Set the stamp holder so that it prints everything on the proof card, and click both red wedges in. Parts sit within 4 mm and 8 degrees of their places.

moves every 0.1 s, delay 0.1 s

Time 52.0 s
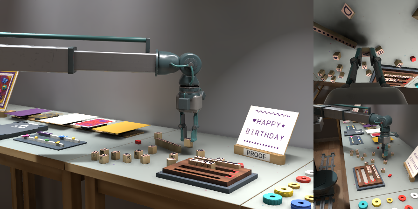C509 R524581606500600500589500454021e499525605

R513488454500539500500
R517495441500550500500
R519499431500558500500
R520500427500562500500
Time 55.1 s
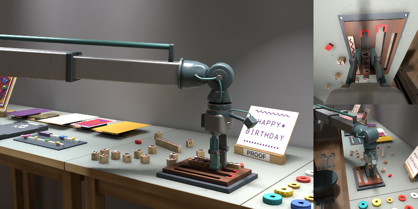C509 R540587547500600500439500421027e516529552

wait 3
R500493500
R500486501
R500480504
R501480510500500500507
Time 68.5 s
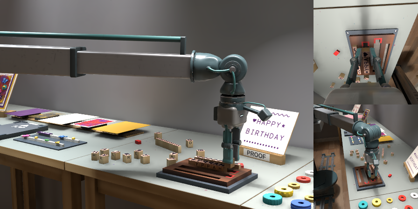C509 R548581541500600500439500421021e523524546

hold
hold
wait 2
R499501501
R498503501
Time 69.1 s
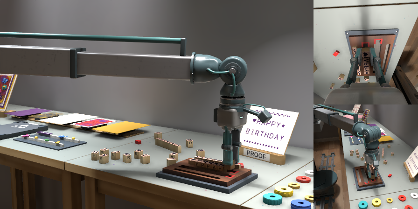C509 R548582541500600500439500421021e523524546

R498505501
R499507501
R500507501
R500507500
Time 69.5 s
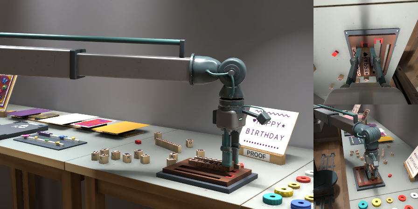C509 R547584542500600500439500421021e523526547

R500507500
R500506500500500500510
R500504500500500500505
hold
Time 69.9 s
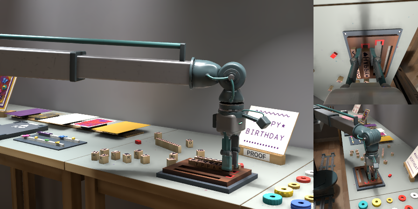C509 R547586542500600500439500421021e523528547

hold
hold
hold
R500493500
R499486501
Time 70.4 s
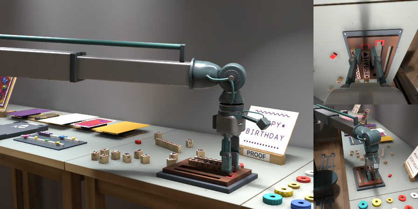C509 R547587542500600500439500421026e523528547

R496481503
R491481506500501500507
R480487514500504500500
R468493522500507500500
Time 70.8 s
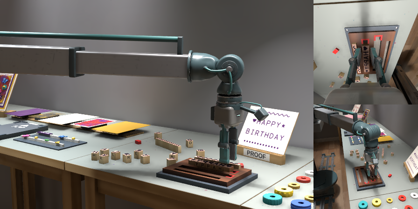C509 R545580543500600500439500421027e522523548

R453498533500510500500
R443500540500512500500
R436500545500513500500
R434500547500513500500
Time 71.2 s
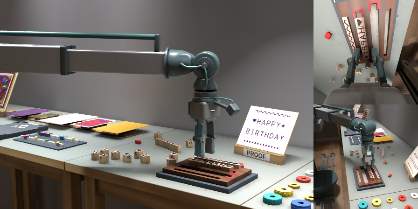C509 R529579555500600500429500429033e507522557

R433500547500513500500
R435501546500513500500
R440501542500512500500
R447502537500511501500
